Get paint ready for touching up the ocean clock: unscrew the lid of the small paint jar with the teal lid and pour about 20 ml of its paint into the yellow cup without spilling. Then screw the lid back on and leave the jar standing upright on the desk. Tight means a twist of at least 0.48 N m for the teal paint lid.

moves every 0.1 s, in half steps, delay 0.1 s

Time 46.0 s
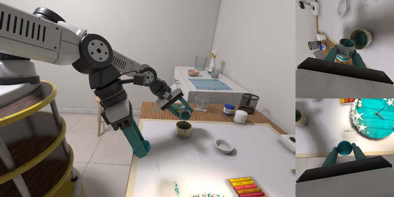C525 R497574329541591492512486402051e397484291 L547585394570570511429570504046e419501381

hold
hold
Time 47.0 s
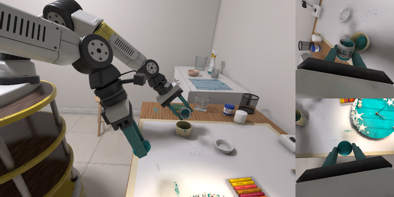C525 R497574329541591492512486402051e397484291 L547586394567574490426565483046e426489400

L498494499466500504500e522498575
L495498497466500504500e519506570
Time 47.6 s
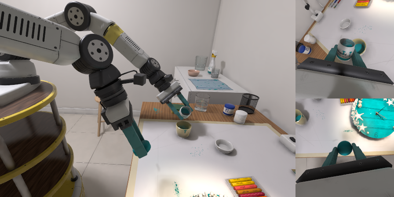C525 R497574329541591492512486402051e397484291 L547586393563569464422551463046e432487424

L496498499488500501500
hold
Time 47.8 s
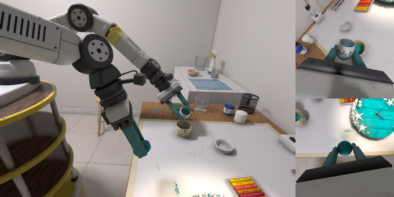C525 R497574329541591492512486402051e397484291 L547586393562568460422548459046e433489428

hold
hold
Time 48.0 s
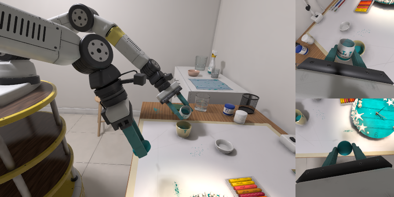C525 R497574329541591492512486402051e397484291 L547586393562567459422547459046e433489429

hold
hold
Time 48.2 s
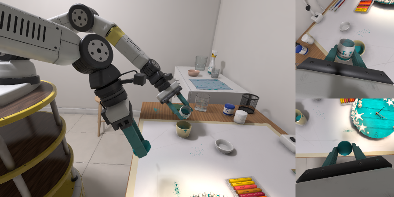C525 R497574329541591492512486402051e397484291 L547586393562567459422547459046e433489429

hold
hold
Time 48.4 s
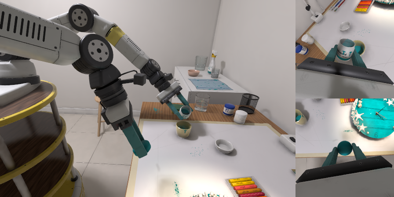C525 R497574329541591492512486402051e397484291 L547586393562567459422547459046e433489429

hold
hold
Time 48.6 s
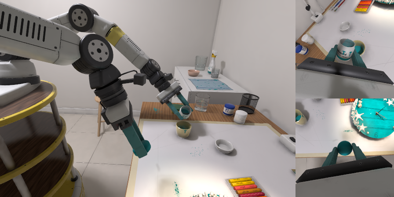C525 R497574329541591492512486402051e397484291 L547586393562567459422547459046e433489429

hold
hold
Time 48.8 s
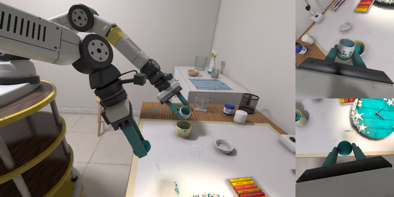C525 R497574329541591492512486402051e397484291 L547586393562567459422547459046e433489429

L489494488492500502500
L477492475484500502500
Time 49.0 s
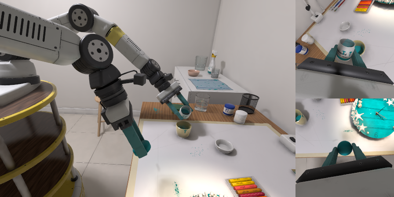C525 R497574329541591492512486402051e397484291 L547586392562567459422547459046e433489429

L468490460476500504500
L462488452470500505500
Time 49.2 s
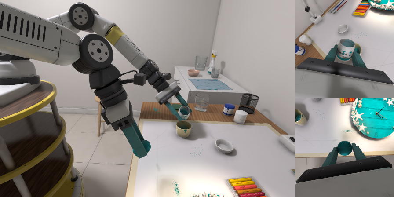C525 R497574329541591492512486402051e397484291 L544585389561565455422543455046e433488432

L456488447466502504500
L453490443466502504500
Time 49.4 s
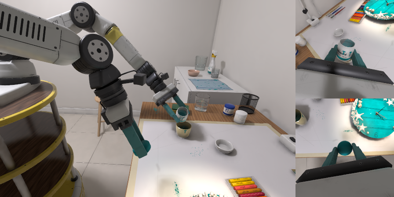C525 R497574329541591492512486402051e397484291 L540584383560560447421536451046e433487436

L450494438466502506500e505516519
L445500435466504506500e506520509
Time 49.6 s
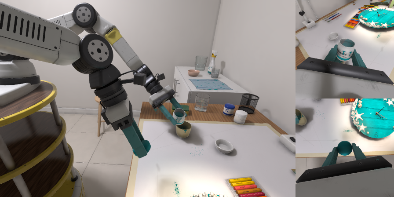C525 R497574329541591492512486402051e397484291 L536583376559554440420528447046e433488441

L443504434466506506500
R499498504 L442508432466506506500
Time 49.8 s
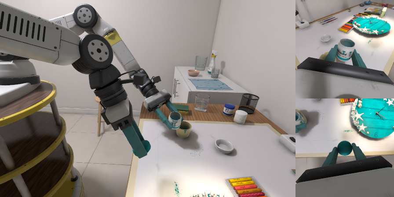C525 R497574329541591492512486402051e397484291 L530584369557547433419519445046e433489442

R505502513501500506500 L440516430468504506500
R514508525503500514500 L441522434470504505500
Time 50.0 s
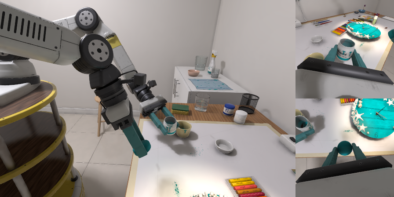C525 R497574329541591492512486402051e397484291 L524585361554540426417511445046e434492443

R521512538503500522500 L452538448476504504500
R526514547505500528500 L466552463484504502500
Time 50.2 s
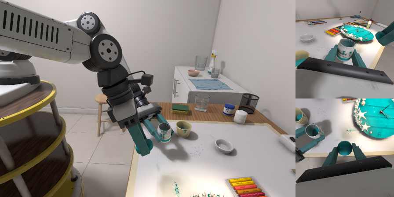C525 R499576332535594493513488401051e401486294 L518588354553533422416503445046e435497442

R527516553505500530500 L478554478
R527516553505500530500 L487548489498500500500
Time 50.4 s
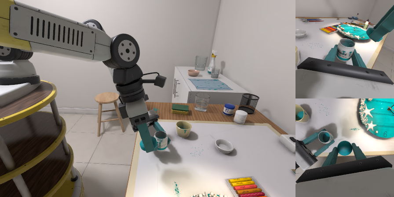C525 R503578338524597495514492401051e408490300 L515595351551530420416500446046e437504442

R527516553505500528500 L492536494
R526520549504500526500 L493526496
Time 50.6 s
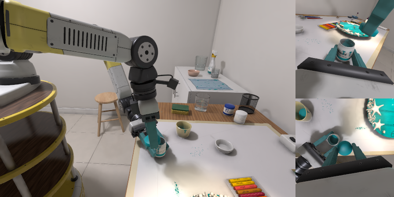C525 R506580343513599498515496401051e415495308 L514600350552530420416500446046e438509441

R520528540502500518500 L496512499
R516534531502502510500
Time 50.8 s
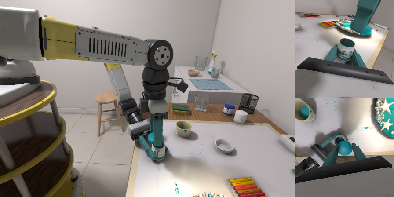C525 R509582349503600499515499401051e422501318 L514602349552530420416500446046e438512440

R511532520
R507526513500500500500
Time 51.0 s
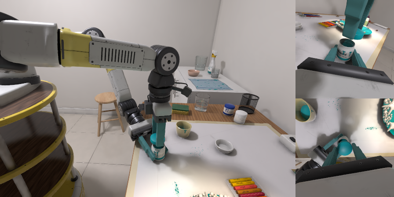C525 R510586352500600500514500401051e426506324 L514602349552529420416500446046e438512440

R503514505
R500504502
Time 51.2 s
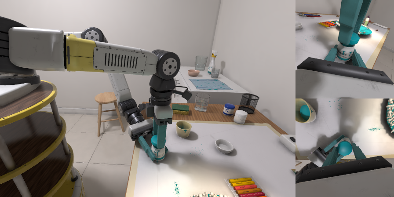C525 R511589353500600500515500401051e427508326 L514602349552529420416500446046e438512440

hold
hold
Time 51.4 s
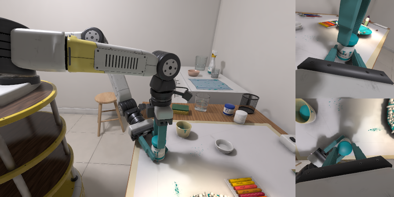C525 R511589353500600500515500401051e427509327 L514602349552530420416500446046e438512440

hold
hold
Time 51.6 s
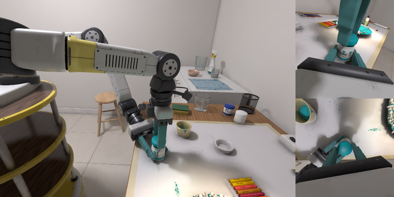C525 R511589353500600500515500401051e427509327 L514602349552530420416500446046e438512440

hold
hold
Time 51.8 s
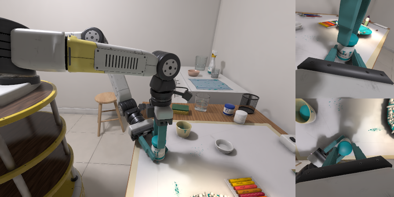C525 R511589353500600500515500401051e427509327 L514602349552530420416500446046e438512440

R496508499
R496518499
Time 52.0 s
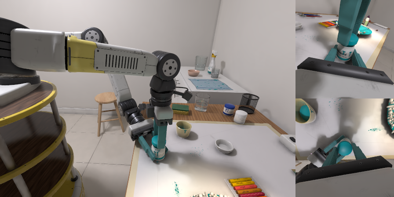C525 R511589353500600500515500401051e427509327 L514602349552530420416500446046e438512440

R496518501
R498512500
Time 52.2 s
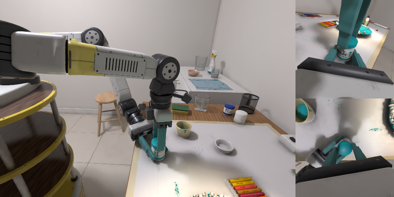C525 R511592353500600500515500401051e427510327 L514602349552530420416500446046e438512440

R498506500
R496504501500502500500
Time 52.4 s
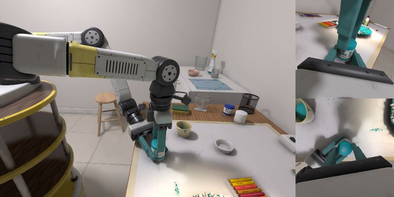C525 R511593353500600500515500401051e428511327 L514602349552530420416500446047e438512440

R496500501500512500500
R496500501500526500500
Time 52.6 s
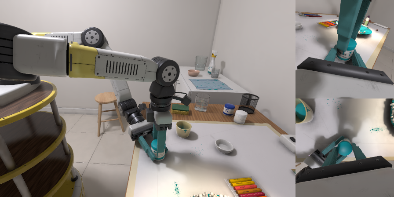C525 R511593353500600500513500401051e428511327 L514602349552530420416500446046e438512440

R496500501500544500500
R496500501500562500500
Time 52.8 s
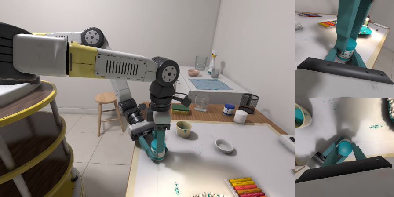C525 R511593353500600500501500400051e428511327 L514602349551530420416500446046e438512440

R496500501500582500500
R496500501502598500500
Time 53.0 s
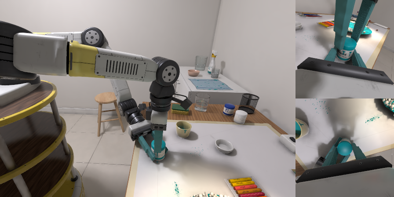C525 R511594353500600500475500403051e428510327 L514602349551530420416500446046e438512440

R496500501502602500500
R496500501500604500500
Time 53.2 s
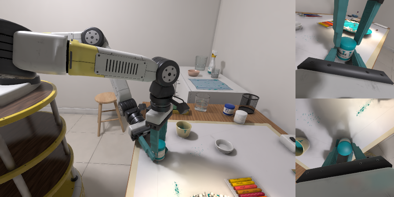C525 R511594353500600500441500420051e428509327 L514602349551530420416500446046e438512440

R496500501500604500500
R496500501500604500500
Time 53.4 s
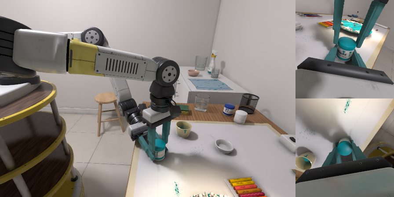C525 R511594353500600500420500440051e428509328 L514602349551530420416500446046e438512440

R496500501500604500500
R496500501500604500500
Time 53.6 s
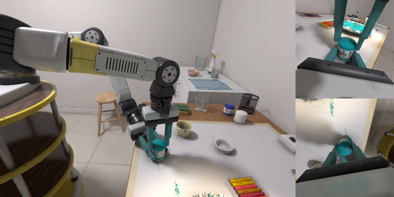C525 R511594353500600500401500485051e428508328 L513602349551530420416500446046e438512440

R496500501500604500500
R496500501500602500500
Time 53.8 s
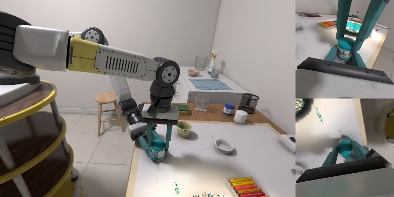C525 R511594353500600500403500524051e428507329 L513602349551530420416500446046e438512440

R496500501500602500500
R496500501500604500500
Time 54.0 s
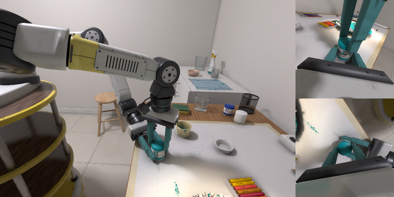C525 R511594353500600500419500559051e428506329 L513602349551530420416500446046e438512440

R496500501500604500500
R496500501500604500500
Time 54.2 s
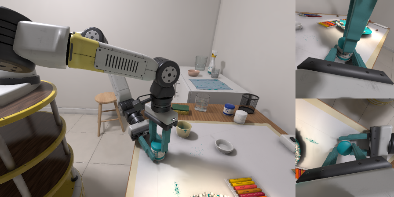C525 R511594353500600500448500585051e428505330 L513602349551530420416500446046e438512440

R496500501500604500500
R496500501500604500500
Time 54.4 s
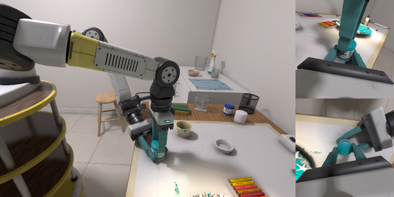C525 R511594353500600501484499599051e428504331 L513602349551530420416500446046e438512440

R496500501498604500500
R496500501498604500500
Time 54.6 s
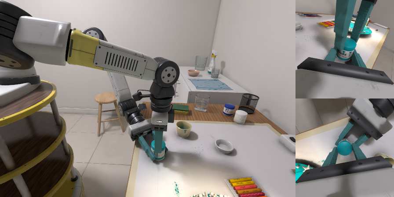C525 R511594353500600501513499599051e428503331 L513602349551530420416500446046e438512440

R496500501500604500500
R496500501500600500500
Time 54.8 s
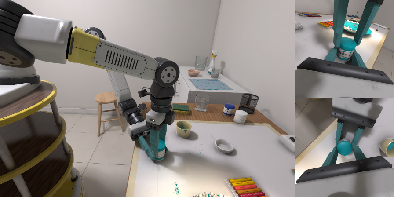C525 R511594353500600500559500581051e428502332 L513602349551530419416500446046e438512440

R496500501500590500500
R496500501500578500500
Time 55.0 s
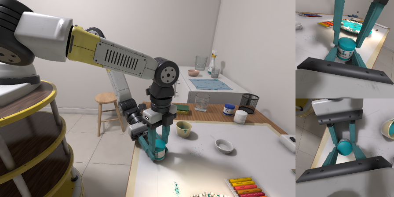C525 R511594353500600500579500562051e428501333 L513602349551530420416500446046e438512440

R496500501500564500500
R499500502500554500500
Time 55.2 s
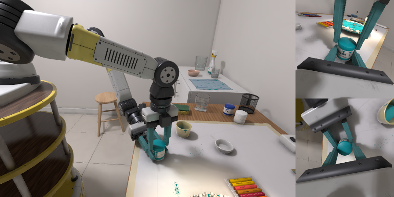C525 R511594353500600500595500531051e428500334 L513602349550530419415500447046e438512440

R499500502500544500500
R498500500500536500500
